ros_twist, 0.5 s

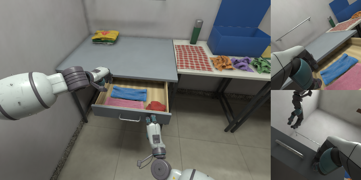R 663 -8 711, 89 18 -41, 40 9 91, 0, tips 21 50 153, 30 64 155, 6 61 153. L 762 249 861, 30 -4 -95, -94 14 -31, 34, tips 22 -31 153, 30 -86 154, 6 -85 155. Base. Head 8 44. Camera 229 11 1357, 72 10 -69, 14 -99 0

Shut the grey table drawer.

right_twist: {linear: {x: 0.039, y: -0.001, z: 0.000}, angular: {x: 0.00, y: 0.00, z: 0.00}}
right_gripper: {position: 0.000}
right_thumb: {thumb_x: 0.000, thumb_y: 0.000, thumb_z: 0.000}
right_index: {index_x: 0.000, index_y: 0.000, index_z: 0.000}
right_middle: {middle_x: 0.000, middle_y: 0.000, middle_z: 0.000}
left_twist: {linear: {x: 0.000, y: 0.000, z: 0.000}, angular: {x: 0.00, y: 0.00, z: 0.00}}
left_gripper: {position: 0.034}
left_thumb: {thumb_x: 0.000, thumb_y: 0.000, thumb_z: 0.000}
left_index: {index_x: 0.000, index_y: 0.000, index_z: 0.000}
left_middle: {middle_x: 0.000, middle_y: 0.000, middle_z: 0.000}
cmd_vel: {linear: {x: 0.000, y: 0.000}, angular: {z: 0.000}}
head: {pan: 0.00, tilt: 0.00}
